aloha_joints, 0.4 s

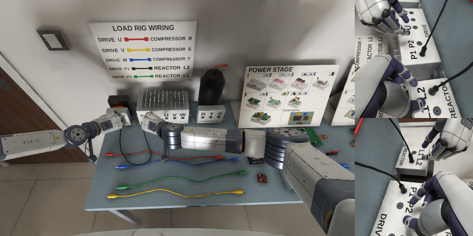R joints 53 14 -92 86 -6 -40 16, 578 103 93, 75 -7 -66, 16 98 9, 12, tips 15 28 124, 16 66 125, 6 43 74, -10 40 66, -21 39 60. L joints 65 62 -108 98 -59 -15 77, 583 270 97, 75 13 -65, -25 96 -10, 12, tips 16 -27 125, 15 -66 125, 6 -43 74, -10 -40 66, -22 -39 59. Torso joints 823. Base. Head 0 52. Camera 126 0 707, 61 0 -79, 0 -100 0
[1.137, 1.075, -1.887, 1.709, -1.021, -0.254, 1.338, 0.13, 0.016, -0.027, 0.125, 0.015, -0.066, 0.125, 0.006, -0.043, 0.074, -0.010, -0.040, 0.066, -0.022, -0.039, 0.059, 0.929, 0.245, -1.605, 1.509, -0.099, -0.699, 0.284, 0.12, 0.015, 0.028, 0.124, 0.016, 0.066, 0.125, 0.006, 0.043, 0.074, -0.010, 0.040, 0.066, -0.021, 0.039, 0.060, 0.823, 0.000, 0.000, 0.000, -0.001, 0.909]

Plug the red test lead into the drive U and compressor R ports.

[1.252, 1.053, -2.103, 1.935, -0.483, -0.767, 1.012, 0.13, 0.016, -0.027, 0.124, 0.015, -0.066, 0.125, 0.006, -0.043, 0.074, -0.010, -0.040, 0.066, -0.021, -0.039, 0.059, 0.789, 0.322, -1.529, 1.729, -0.263, -1.165, 0.417, 0.12, 0.014, 0.028, 0.125, 0.015, 0.066, 0.125, 0.006, 0.043, 0.074, -0.010, 0.040, 0.066, -0.021, 0.039, 0.060, 0.823, 0.000, 0.000, 0.000, -0.002, 0.909]
